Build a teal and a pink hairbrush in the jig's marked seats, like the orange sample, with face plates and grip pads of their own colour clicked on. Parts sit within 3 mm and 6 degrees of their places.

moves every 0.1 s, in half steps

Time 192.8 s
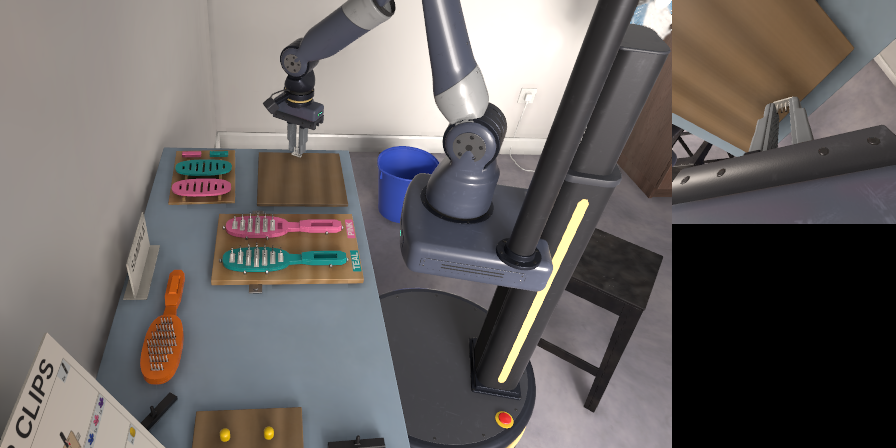C538 R491666534500600501411500546016e544546510

R501442484500508500500
R499456465500514500500
R497474431500528500500
R494486399498540500500
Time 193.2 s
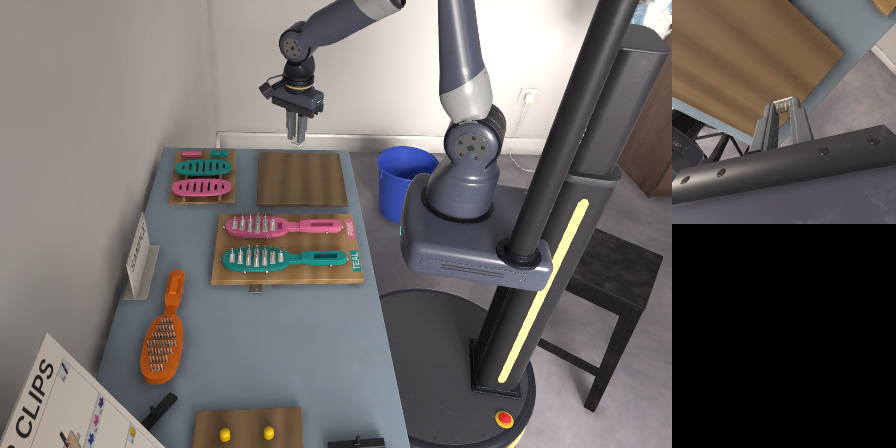C538 R491656525500600501418500557016e551543504

R493494383498546500500
R493498381498548500500
R494500379498548500500
R495500381498548500500
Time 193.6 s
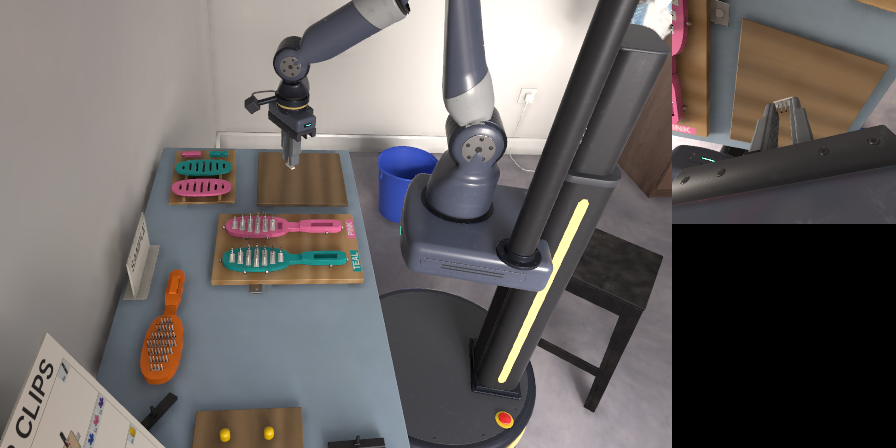C538 R489655500500600501442499582016e552541495

R493500381498548500500
R493500381498548500500
R494500389498546500500
R495502401498540500500
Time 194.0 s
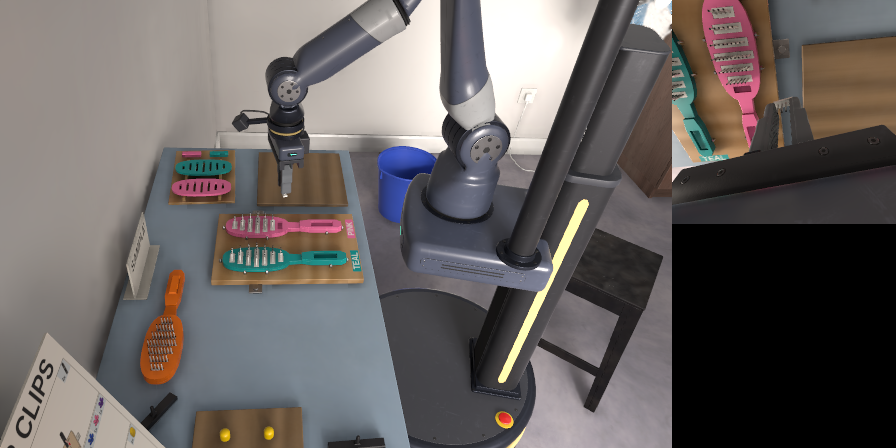C538 R487655474500600501475499597016e550542486

R497512425498530500500
R498520449498520500500
R499528476498510500500
R499528494
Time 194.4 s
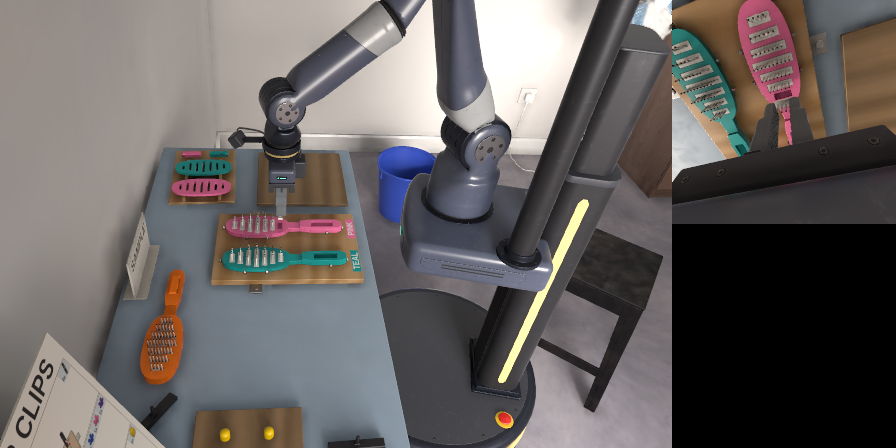C538 R486659462500600501491499600016e546545481

R500518502
hold
hold
hold
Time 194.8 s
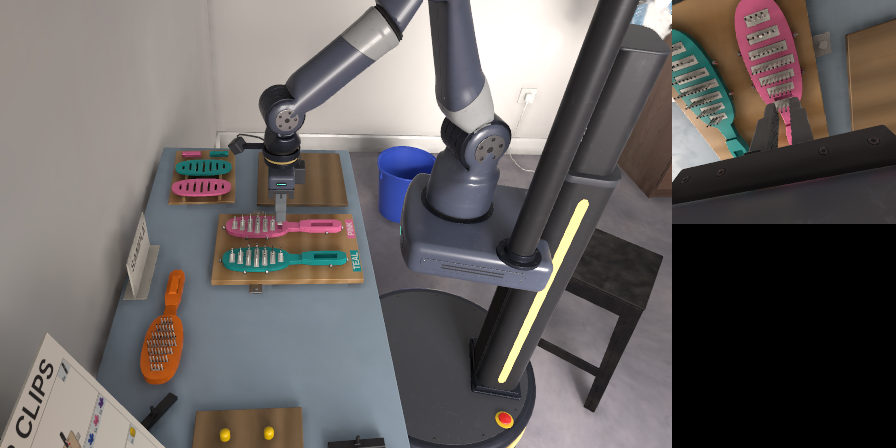C538 R486662462500600500491500600016e545545481

R502504500
R502510500
R502514502
R502514502
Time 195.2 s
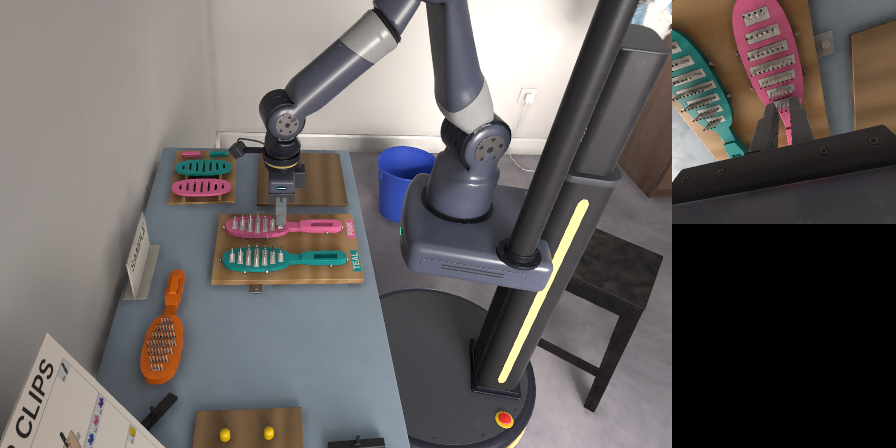C538 R486664462500600501491500600016e543546480

R502508502
hold
R502500502
hold
R500500502500500498510
R500500502500500498509
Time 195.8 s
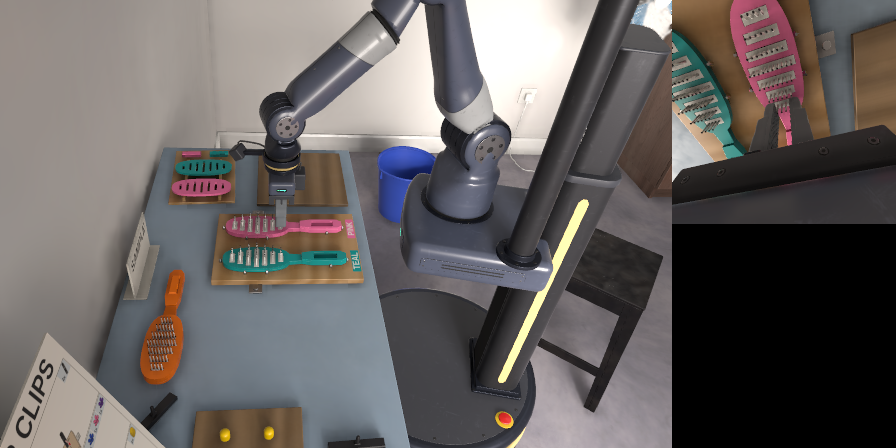C538 R486665462500600500491500600018e543547480

hold
R502498502
hold
hold
hold
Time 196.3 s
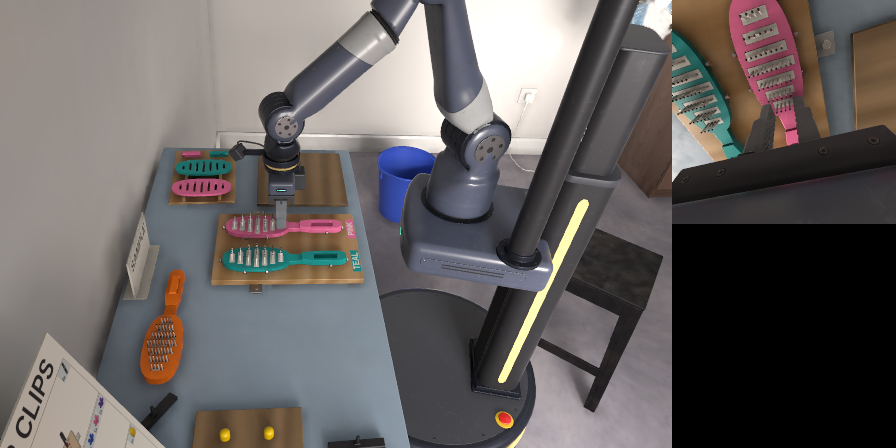C538 R486665462501600500491500600025e542547480

R500474500500500500540
R498452502500500500540
R485460519500500502539
R465482538
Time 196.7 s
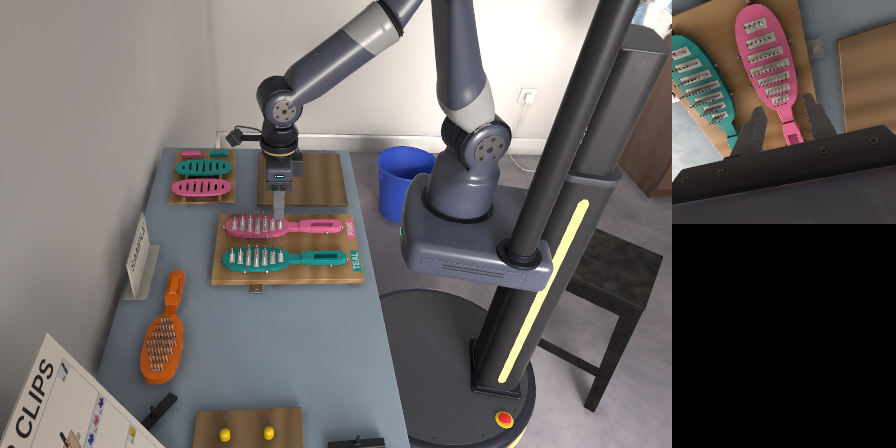C538 R484658465500600501491499600050e546545482

R443494560
R427498576500498500500
R421500585
R417500588500496500500
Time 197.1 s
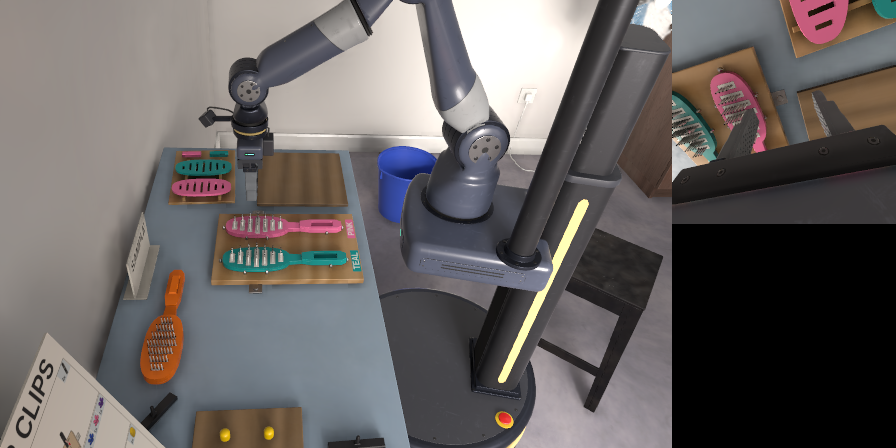C538 R470658479500600500490500599067e537549487

R417500588
R419500585
R419500585500498502500
R423500583
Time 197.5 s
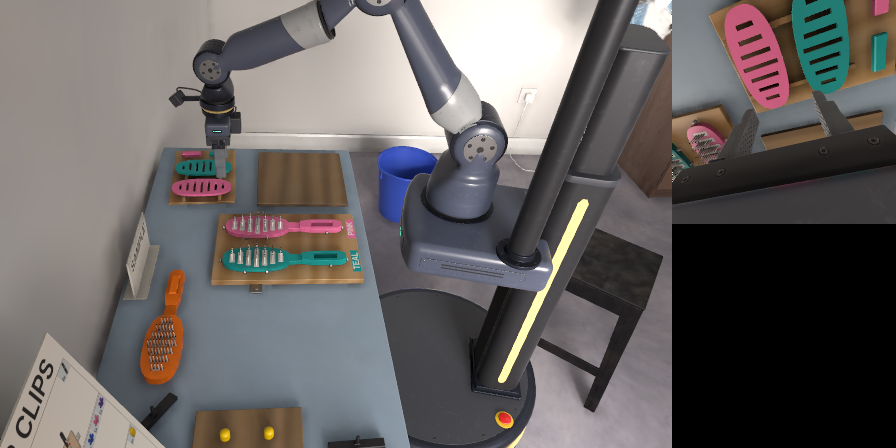C538 R450658500501600500488500599067e525557495

R433506572500498500500
R445514560
R465524540502498502500
R482526520
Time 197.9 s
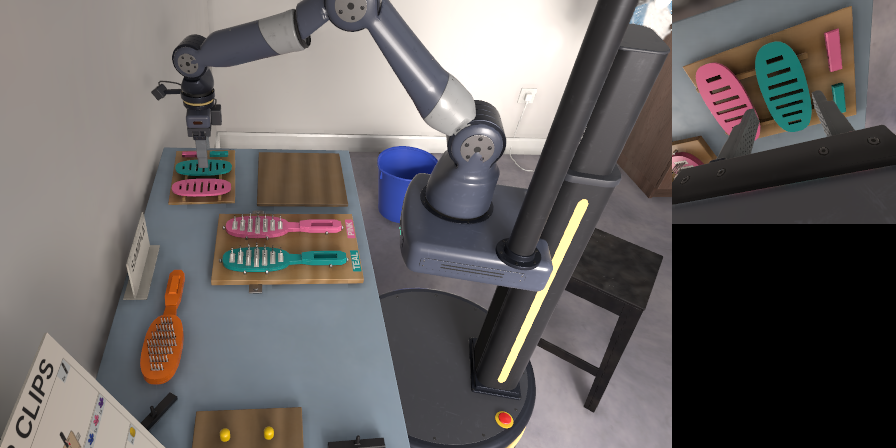C538 R440662511501600500486500599067e515567501

R495516507
R500504502
hold
hold
R502510500
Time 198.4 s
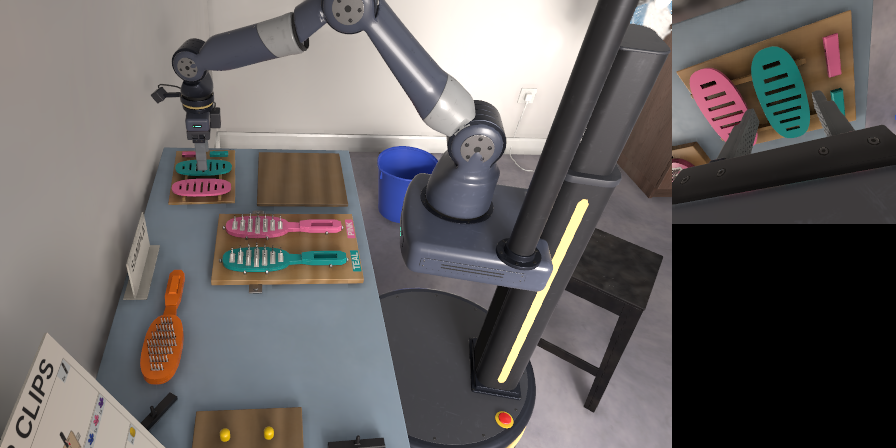C538 R439663512500600500486500599067e514568502

R502522500
R502524500
R502518500
hold
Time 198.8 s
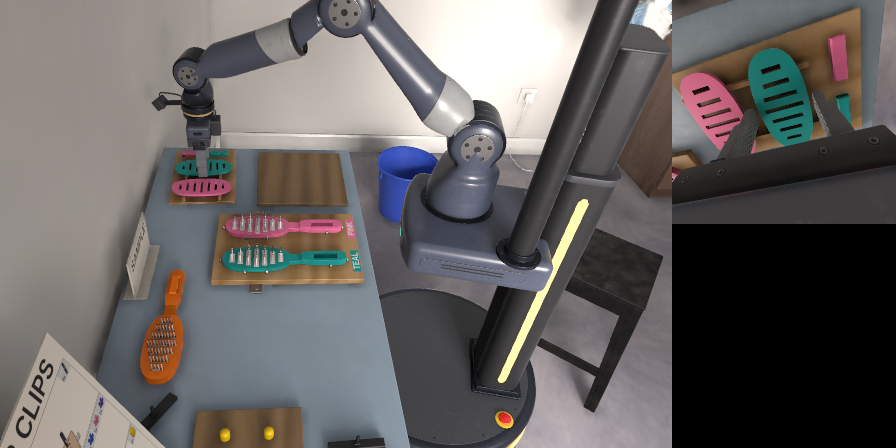C538 R439668511501600500486500599067e513570502

R502500502
hold
hold
R502498500500500500460
R502498500500500500460
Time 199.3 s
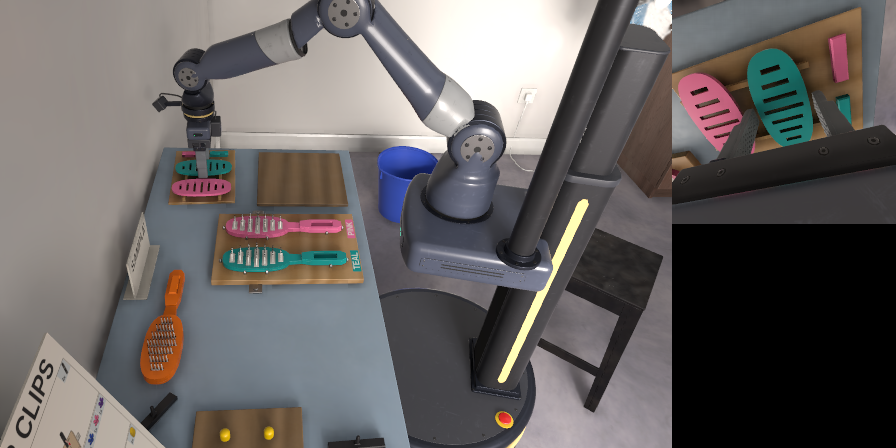C538 R439668512500600500486500599064e513570502

R502498500500500500460
R502498502500500500490
R502498502500500500490
R502500502500500500490
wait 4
R502480500
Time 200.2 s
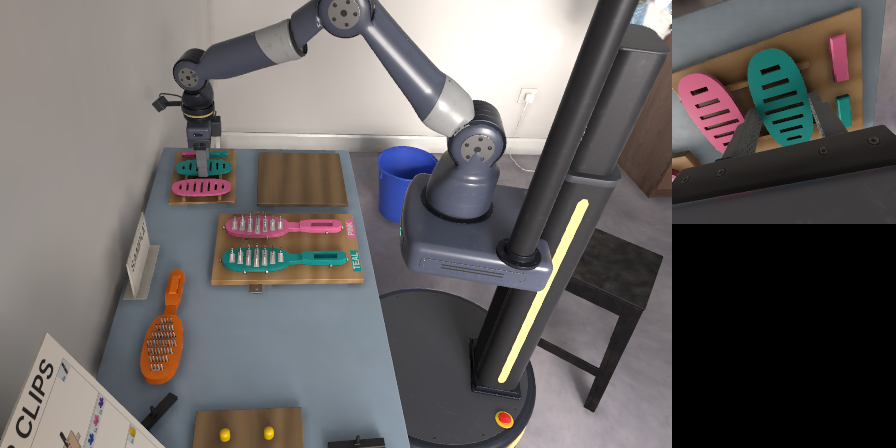C538 R439668512501600500486500599058e513570502

R504460497
R507450486
R518454470
R535464438
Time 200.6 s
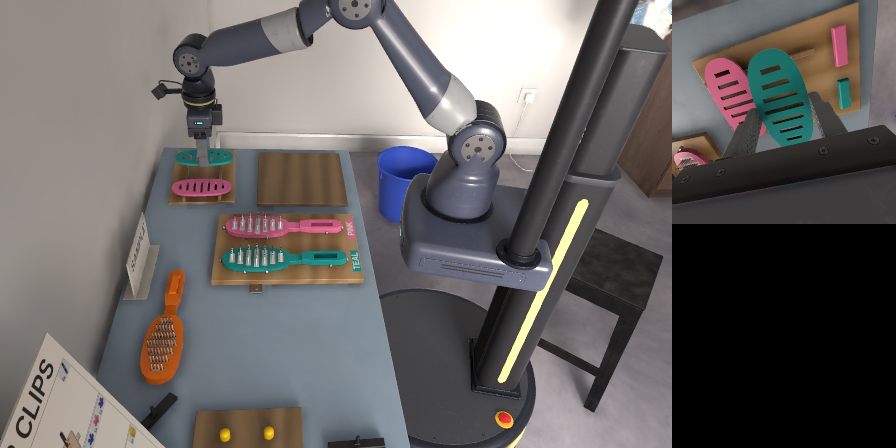C538 R442659507500600501486499599058e517565500

R551478408498502500500
R558490393
R560496390500504500500
R560498390
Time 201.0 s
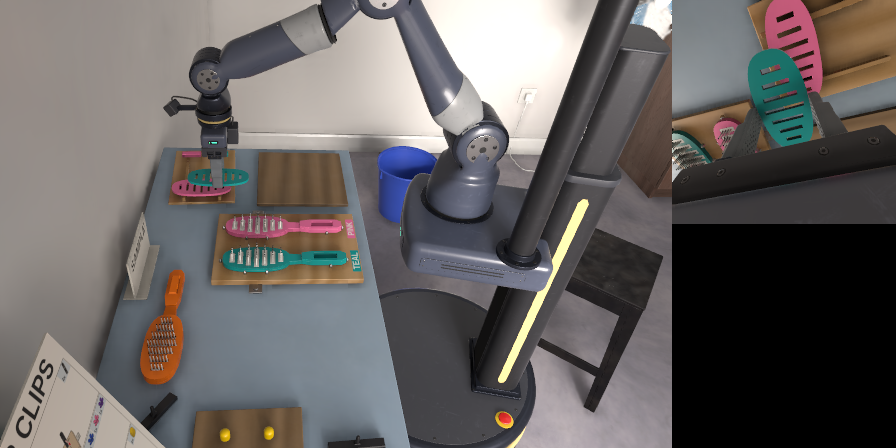C538 R454657483500600501489499599058e525557490

R560496392
R560498392498502498500
R560498392
R558498393498502500500
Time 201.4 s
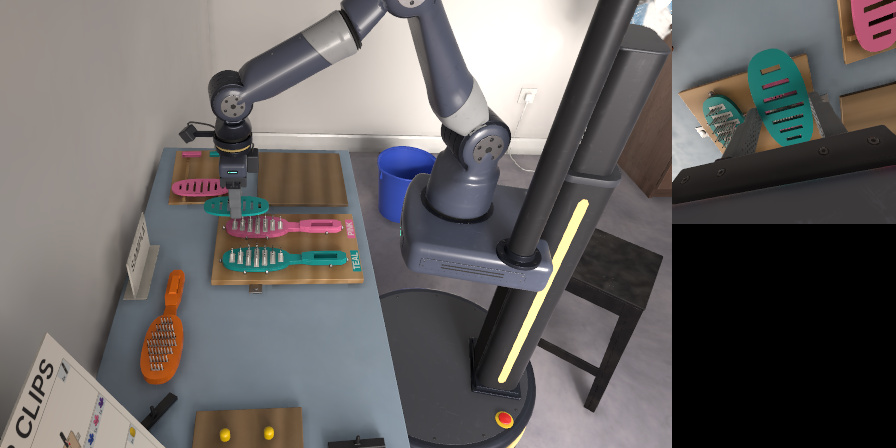C538 R466657459500600501490499599058e533552480

R557498395498502500500
R551502406
R542508424500502498500
R531516449
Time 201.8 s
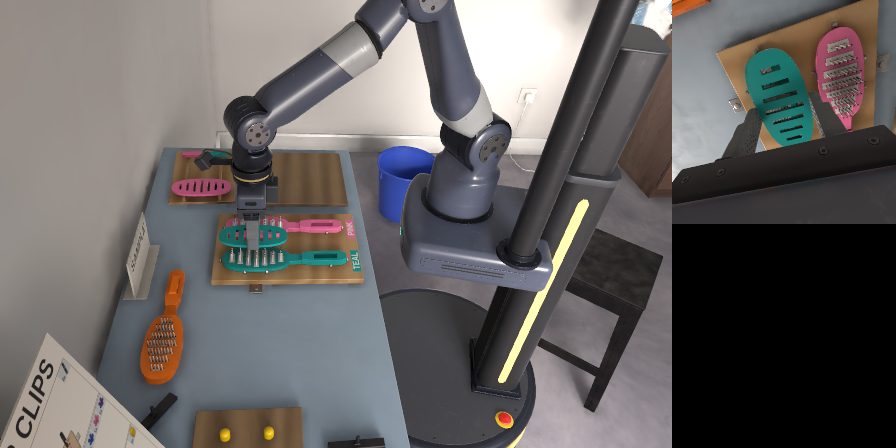C538 R476658440501600501491499600058e538551471

R517522472
R506514491498500500500
R502504500
hold
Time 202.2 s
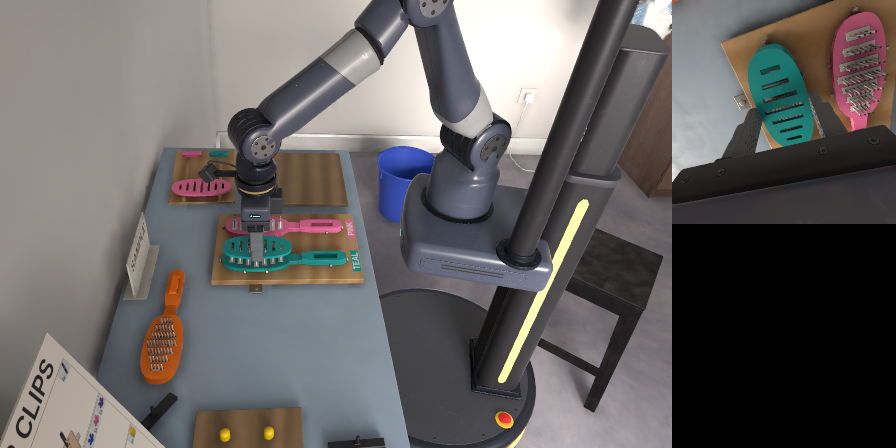C538 R478661437501600500491500600058e537552469

hold
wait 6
R498502502
R498510502
R500518502
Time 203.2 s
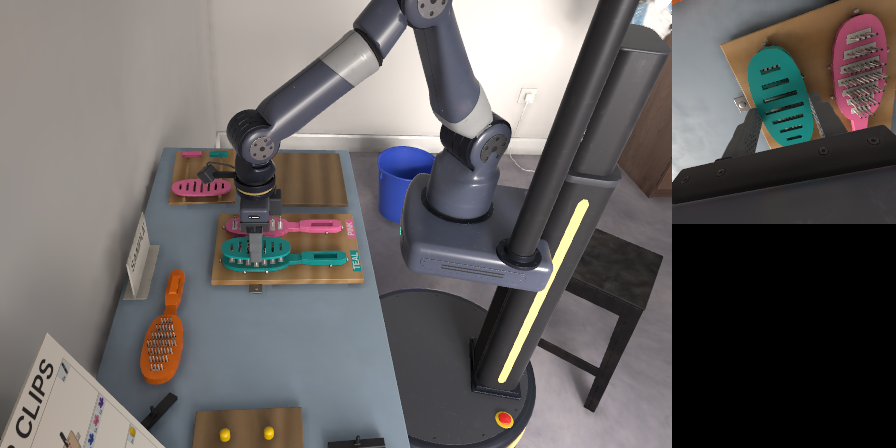C538 R477662437501600500491500600058e537553468

R502522502
R502522502
R502514502
hold
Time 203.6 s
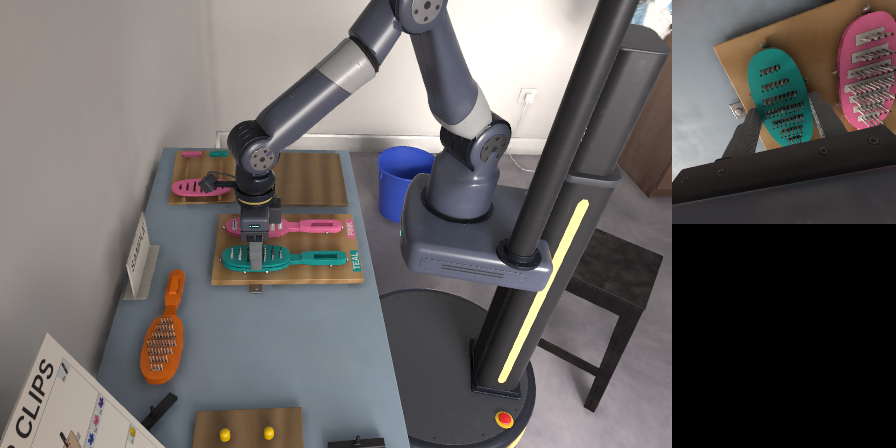C538 R477667437501600500491500600058e535554467

hold
R503506504
R503512504
R503518504
R503522504
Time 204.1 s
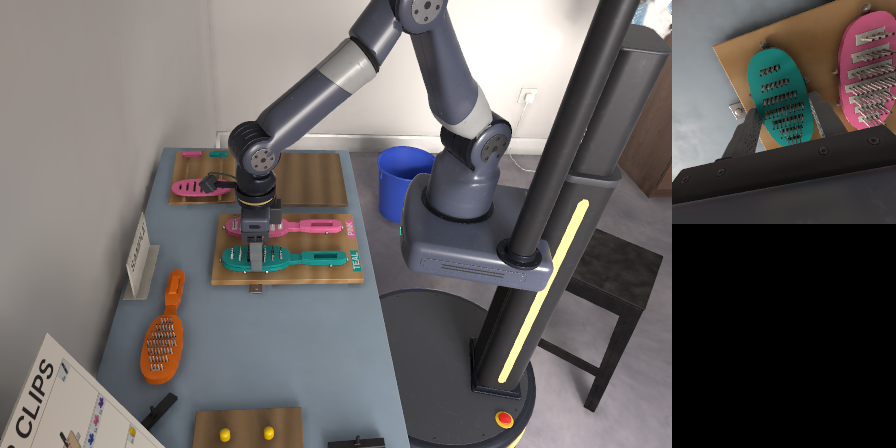C538 R477667437500600500491500600059e535554467

R503522504
R503518504
R503508504
R503498504
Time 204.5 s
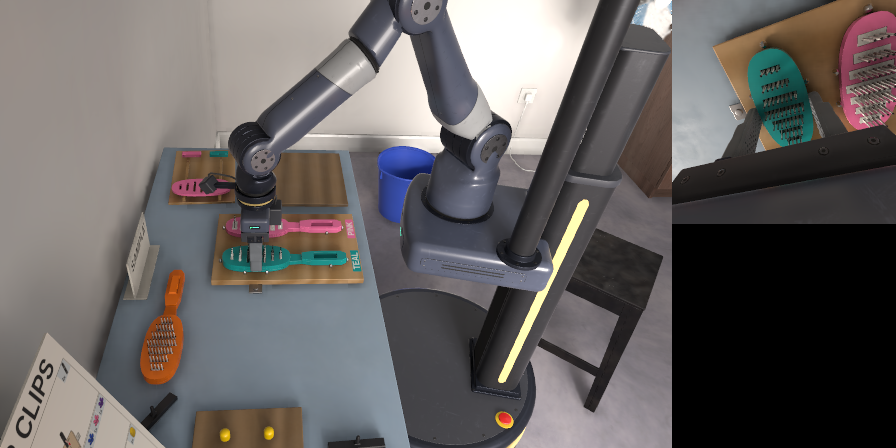C538 R477667437500600500491500600059e535555467

R503496504
hold
R503496504
hold
R503496504502500500510
R503496504502500500508
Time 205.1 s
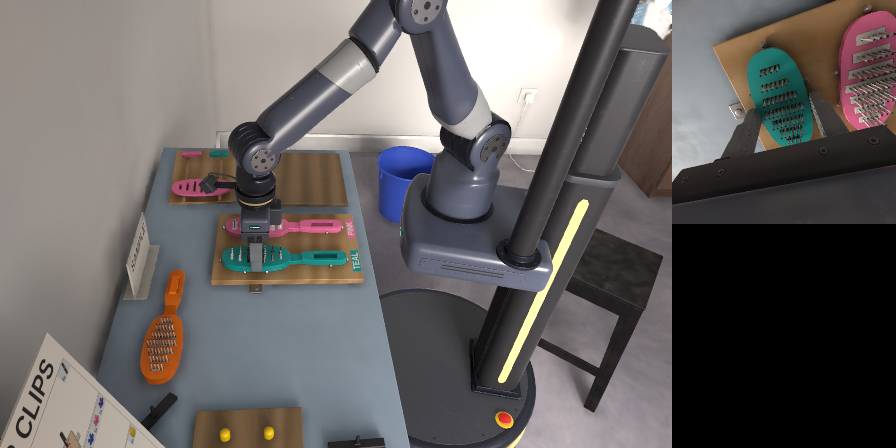C538 R477667437500600500491500600060e535554467

hold
hold
hold
hold
R500472502
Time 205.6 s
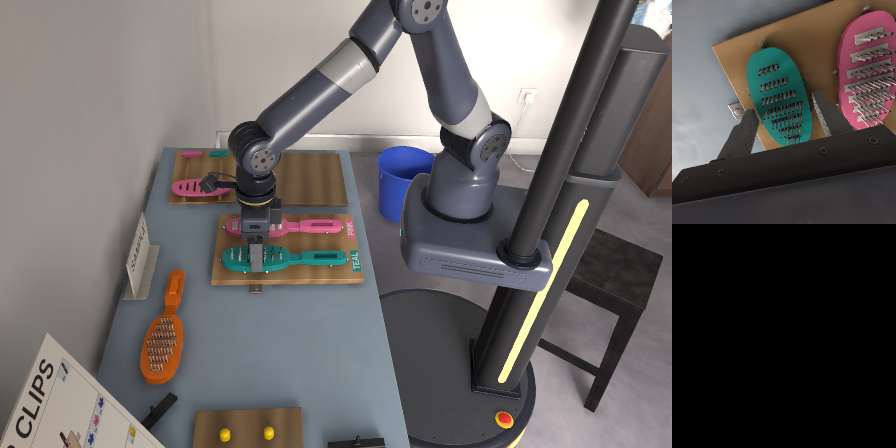C538 R477666438501600501491499600066e535554467

R499448504
R490452520
R477472539
R459488563
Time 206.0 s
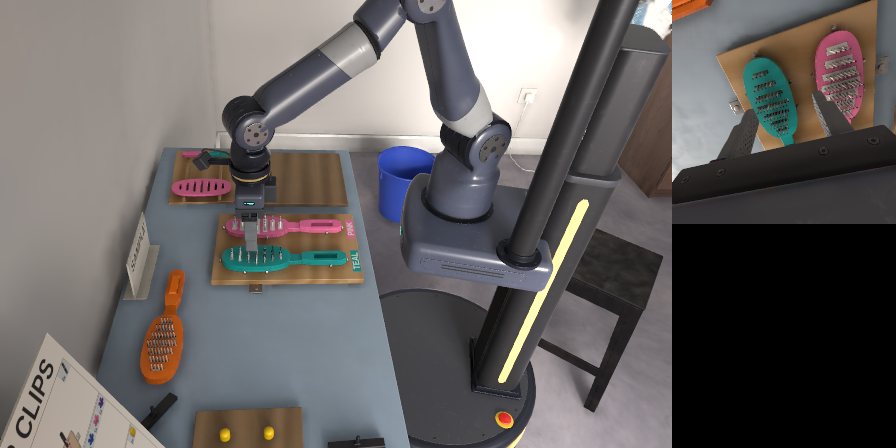C538 R475658442500600501491500600066e537551471

R445496584500498500500
R437500596500496500500
R438500598
R438500598500498500500
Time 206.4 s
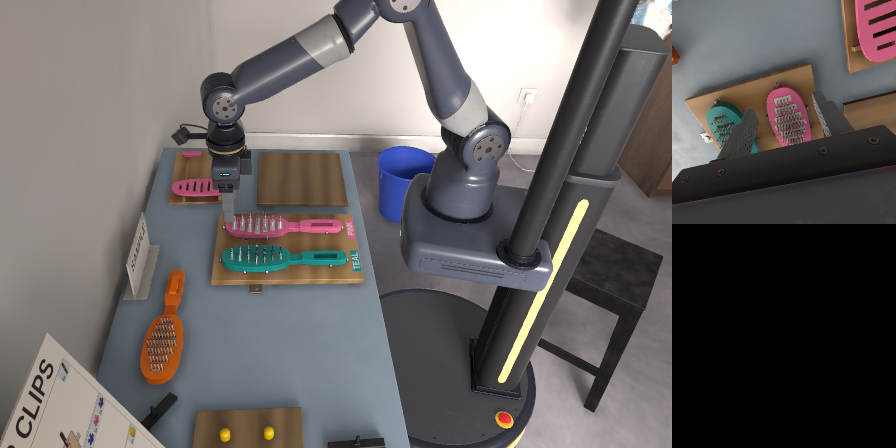C538 R460658464501600500489500599066e530554479

R438498598
R438500598500496502500
R441502593
R447506582
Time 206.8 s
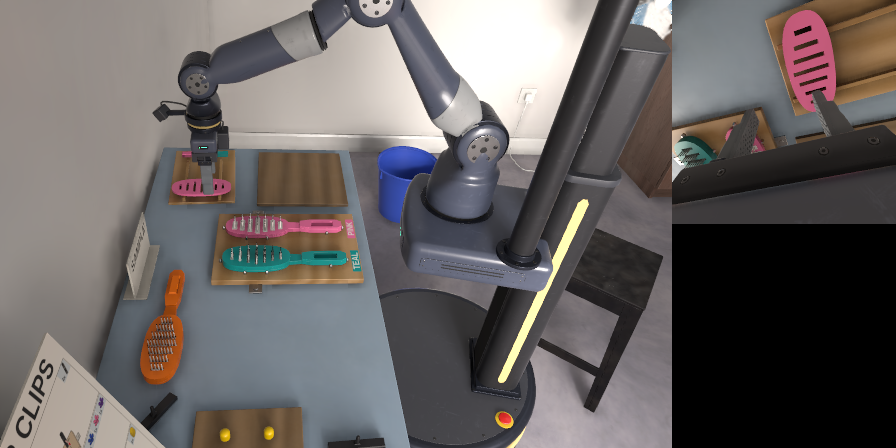C538 R447658484501600500487500599066e522560488

R460514565
R474522542
R488526523500498500500
R498516509
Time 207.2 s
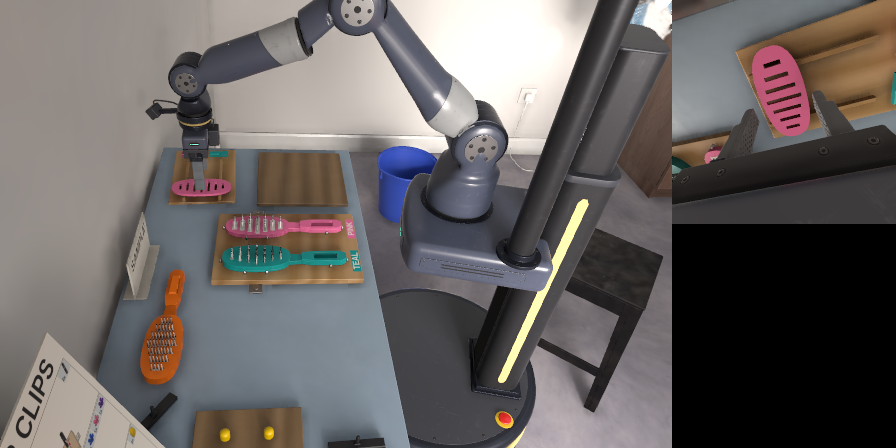C538 R442663492501600500486501599066e516565492

hold
hold
R500498500
hold
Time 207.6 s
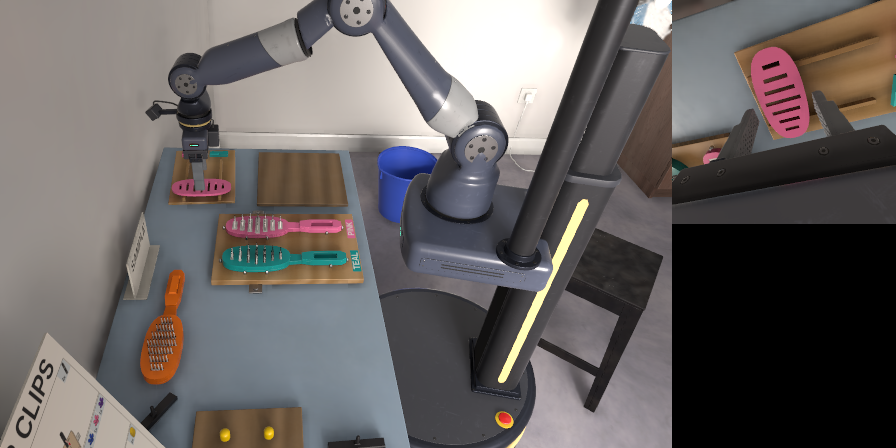C538 R441663492501600500486500599066e516566493

R502506500
R502518500
R502524500
R502520500
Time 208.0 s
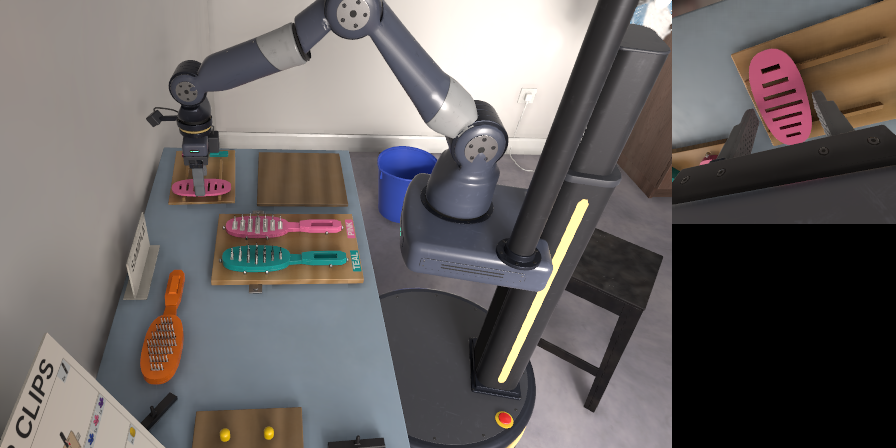C538 R441667492501600500486500599066e515567492

R502512500
hold
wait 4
R504498499
hold
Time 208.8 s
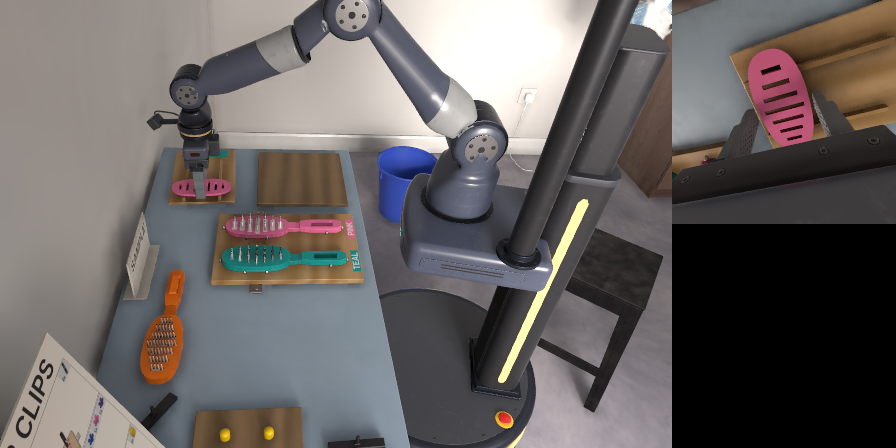C538 R441668492501600500486500599066e514568492

hold
hold
R502498502500500500460
R502498502500500500460
R502498502500500502460
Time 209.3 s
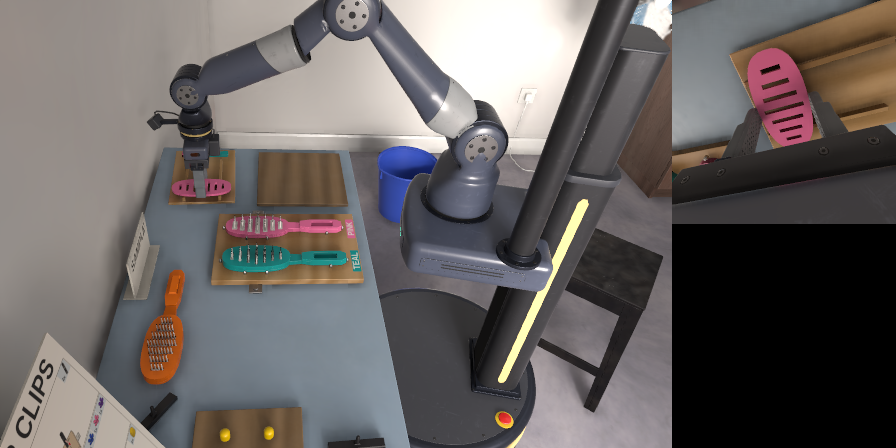C538 R441668492501600500486500599059e514568492

R502498502500500502490
R502500502500500500490
R500500500500500500490
hold
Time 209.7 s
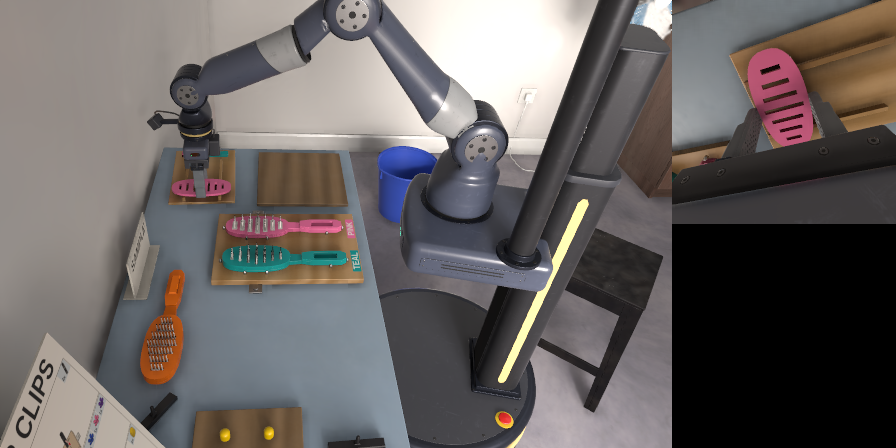C538 R441668492501600500486500599059e514568492

hold
R502498502
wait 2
R502480502
R504460499
R514450489
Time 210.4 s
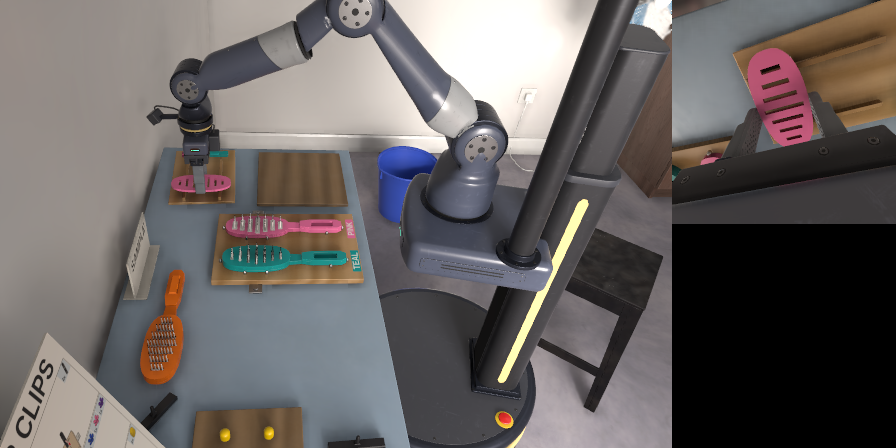C538 R442664492500600500486500599058e516566492

R531454473
R561464449500502500500
R585478426500504500500
R597490415500506498500
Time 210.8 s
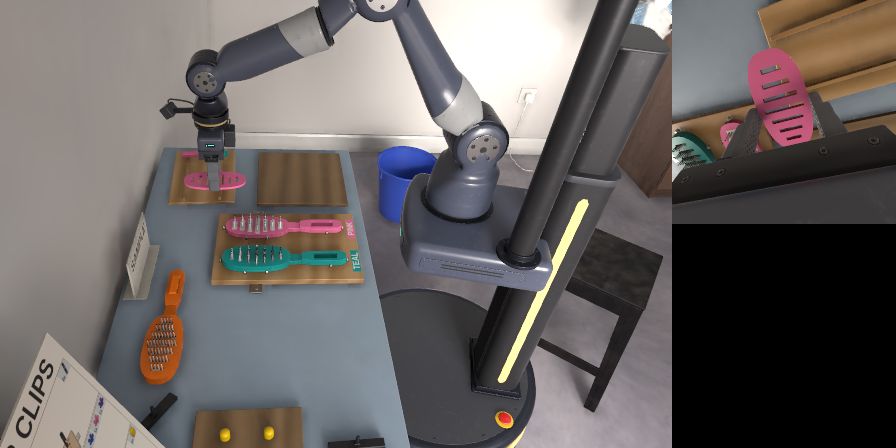C538 R453657481500600500488500599058e526556488

R596496418
R588502428500504498500
R575506436
R551514457498502500500
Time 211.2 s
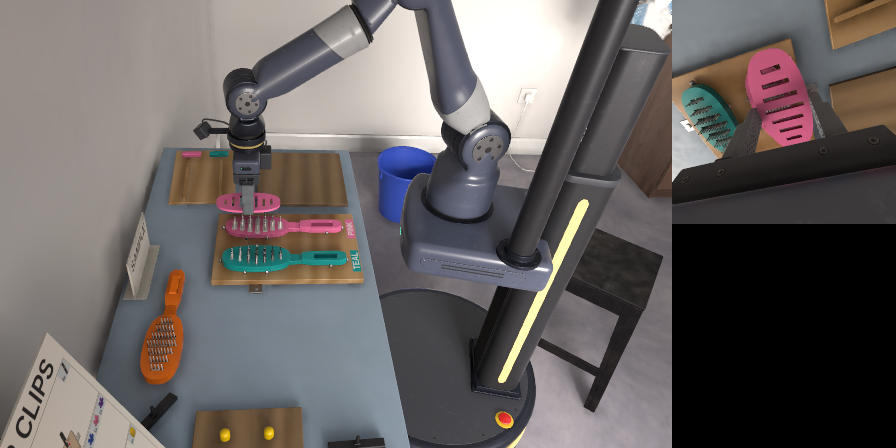C538 R472657465500600501491499600058e538549481

R530522478
R515516491
R504504497
hold
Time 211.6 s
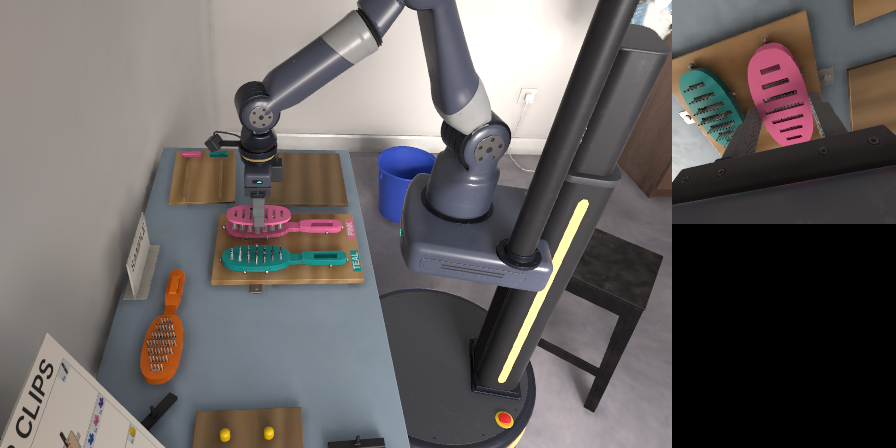C538 R476661461500600500491500600058e538549480

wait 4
R500500502
hold
hold
hold
R500500502
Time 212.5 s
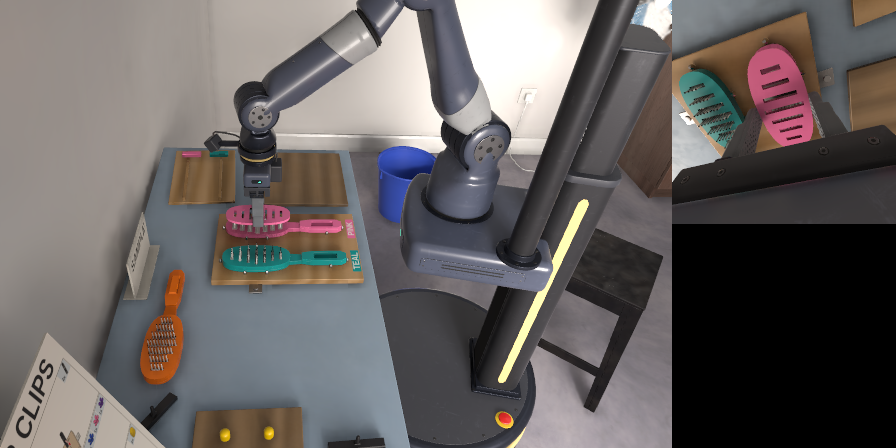C538 R475661461500600500491500600058e538549480

R498504500
R498510500
R500518502
R502522502
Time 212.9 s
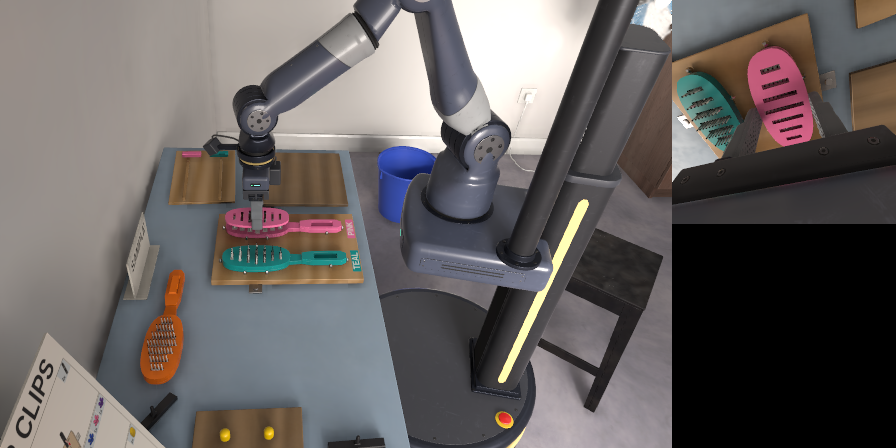C538 R475663461500600500491500600058e537550479

R502522502
R502512502
R500504502
hold
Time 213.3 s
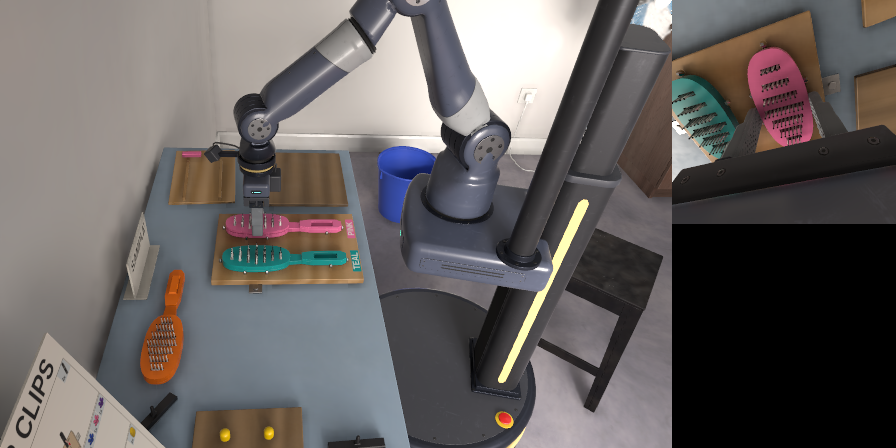C538 R475667461500600500491500600058e535551479

hold
R502506502
R502512502
R502518502
R502522502
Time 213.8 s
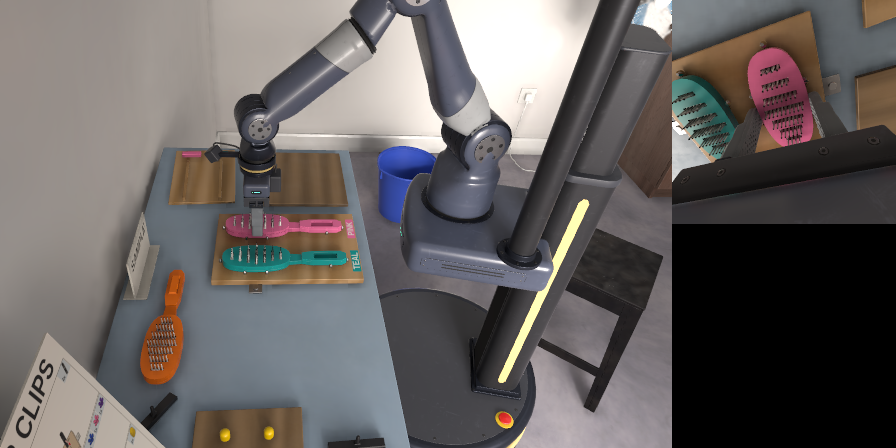C538 R475667461500600500491500600059e535551479

R502522502
hold
R502506502
R502496502
